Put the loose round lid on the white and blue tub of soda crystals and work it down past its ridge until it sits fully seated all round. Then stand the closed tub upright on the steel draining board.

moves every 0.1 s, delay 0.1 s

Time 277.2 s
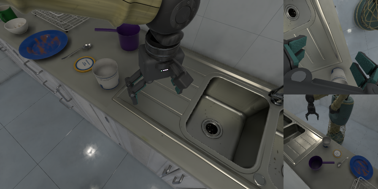C557 R507584303499600500404499473112e404490255

hold
R498500502500499500500
R495500506500497499500
R489501513500493499500
R482502521500490499500
R476504528500486500500e493502499
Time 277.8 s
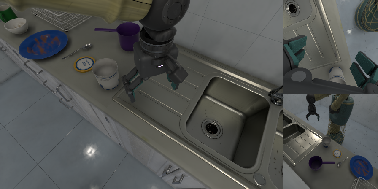C557 R504585307500600500406500466112e402491255

R472505534500483500500e494501498
R470505537500482500500e500497495
R469505537500482500500e502497496
R469504538501481501500
R469505538501481501500
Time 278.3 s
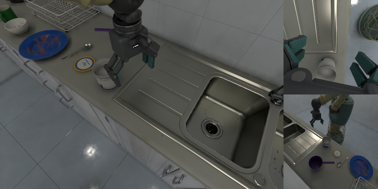C557 R489587326501600499421500438112e400491255

R468505538500481501500e499504506
R468505537500481500500e500504506
R469504537501481500500e501504507
R469504537501482501500e502505509
R469505538501482501500e503506511
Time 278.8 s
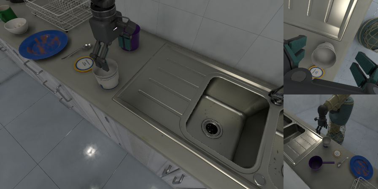C557 R472590346501600499448500415112e399494258

R470506538501482500500e503507512
R469505538500481500500
R469505537500481500500
R469506537501481501500
R469507538501481501500e506510516
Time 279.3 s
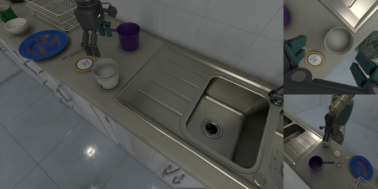C557 R454593368500600499484499401112e400500267

R470513536501482500500e507512519
R472522534501483500500
R475530531500485500500
R480536526500488501500
R484540520501490501500e503518520
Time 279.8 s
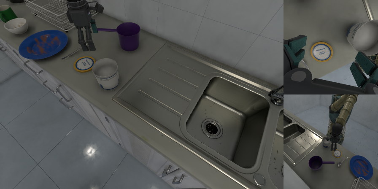C557 R440606386500600499513499401112e401510279

R487541515501492500500e502517518
R490541512501494500500e501518517
R491541511501495500500e500519517
R494534508501496500500e500516513
R496523505500497500500e501511509
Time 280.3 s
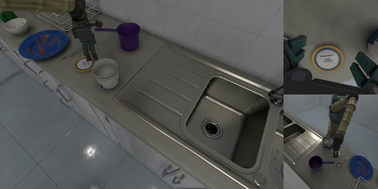C557 R434626392500600500524500403112e402518287

R498511502
hold
hold
hold
hold
R499500499
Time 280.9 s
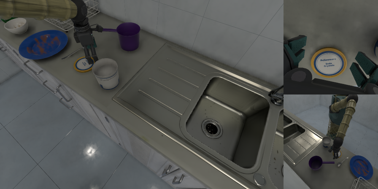C557 R434630393500600500526500403112e402521289

R499505496
R499510493
R498516492501499500500
R498519493
R497518496
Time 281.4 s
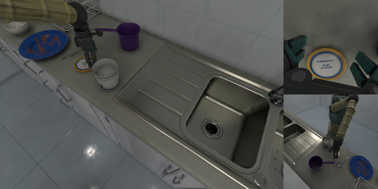C557 R433635390500600500527500404112e401521289

R496514498
R494508498
R494503498
R496500499
hold
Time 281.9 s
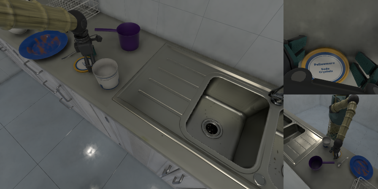C557 R431641389500600501527500404112e399523290

R499500500499500500492
hold
R500500499500500500500
R500500499
hold
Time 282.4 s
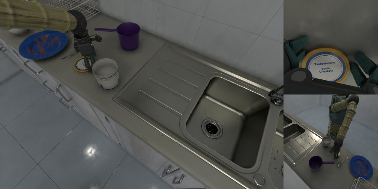C557 R431641389500600500527500404111e399523290

hold
R500493500500499500500e504495498
R501485499
R504471497500497500500
R505459495500496500500
R505450494500495500500e507475482
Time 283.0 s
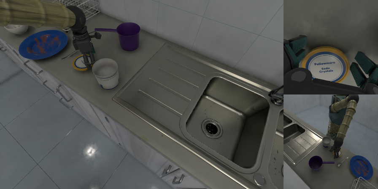C557 R431634389500600500529500404111e400520288

R507448492500493500500e510473480
R512449489500490500500e510474480
R516454486499487500500e502481481
R519465484499484500500e503483483
R520479482499482500500e510483485
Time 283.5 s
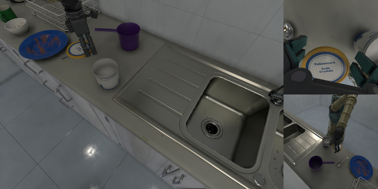C557 R437608384500600501544501410111e403507277

R521491481499482500500e509486488
R521497481500482500500e503491491
R521499481500481500500e499494492
R521499481499481499500e500495493
R522499481499482499500e506492492
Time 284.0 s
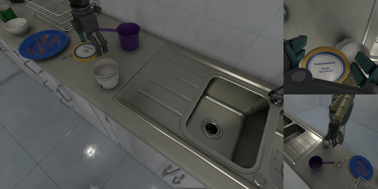C557 R449602373499600501575501433111e406499270

R521500481500482500500e507491492
R519500482500483500500e502494494
R517500484499485499500e498498496
R512500489499489499500e496500498
R508500493500493500500e495501500
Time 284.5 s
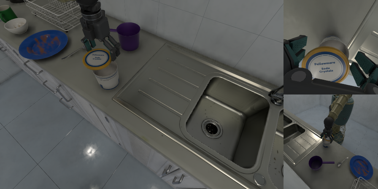C557 R459602364500600500590500457111e408497267

R504499497500497500500e496501500
hold
hold
hold
R500503501499500500500
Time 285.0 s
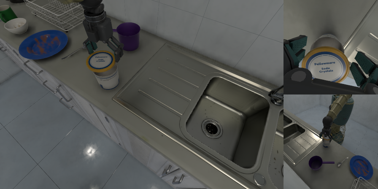C557 R461602363500600500593500463111e406497267

R500507503498500501500
R501514507496500502500
R502518509494500502500
R502520509494500502500e502519523
R501518507496500502500e494521521
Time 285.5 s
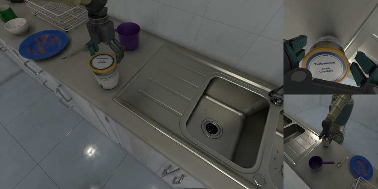C557 R462609366498600493593500463111e409503275

R500514503e493515514
R500509500
R499504497
R498501495
R498499496502500499500
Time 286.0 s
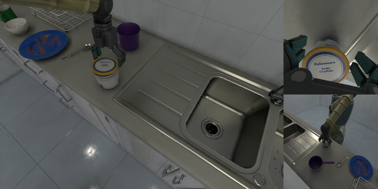C557 R462615366496599491593500463111e406507279

R499499497504500498500
R500500499505500498500
R500500500505500498500
R500500500504500498500
R500501500503500499500
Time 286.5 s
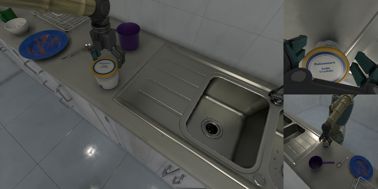C557 R461615366499600498593500463111e404505275

hold
hold
hold
R500500500500500500510
hold
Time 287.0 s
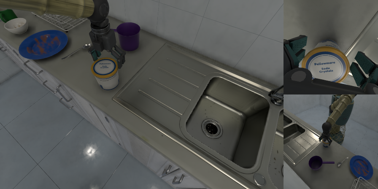C557 R462615366500600500593500463112e403505275

R500500501
hold
R500497502
R501492504
R501486503
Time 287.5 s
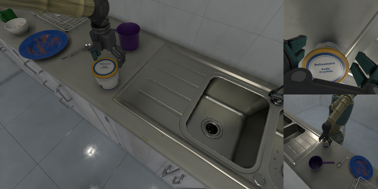C557 R462614367500600500593500463112e404505275

R499479497
R496480488
R493487480
R492496477500500500472e491489482
R491502478e491491483
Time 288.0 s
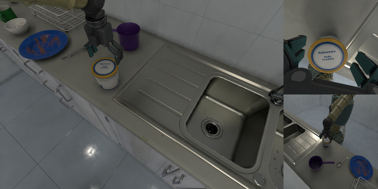C557 R460607360500600500593500463111e400500268

R493505483e493495488
R496509491e496500497
R499511498e499502503
R500511500e501503504
R500509500e501503504
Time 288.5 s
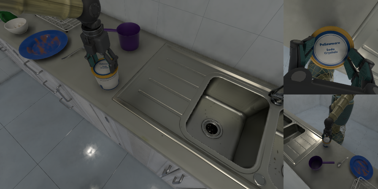C557 R458611356500600500593500463084e398499266

R500510499e500503504
R500511500e500503504
Re500503503
hold
hold
R500504500501500499504
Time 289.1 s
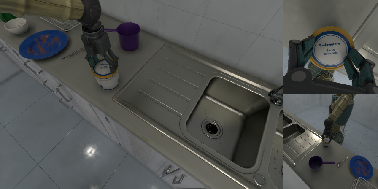C557 R458611356500600500593501463086e399500267

R500497499502500498500
R499487497506500497500e493490483
R498478495509500496500e498481472
R498483495507500497500e508480476
R499494498e516485487
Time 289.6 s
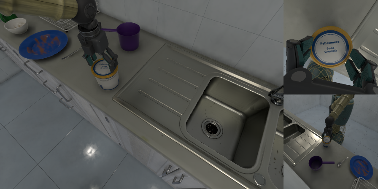C557 R457606354504599509593500463091e398494258

Re520488494
R499501498503500500521e515489491
R496499490510500497500e501487478
R493500485515500494500
R493501483517500493500
